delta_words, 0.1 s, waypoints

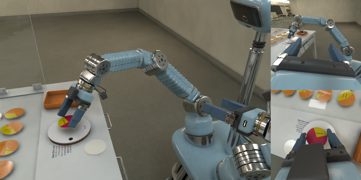R -251 519 683, -50 76 -42, -65 0 76, 75. L 245 400 586, -65 7 76, 74 26 62, 94. Camera 1362, 0 51 86, 100 1 0

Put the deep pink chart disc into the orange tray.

R left 2 up 2 away 5 tipaway 0 close 3 L right 0 tipaway 0
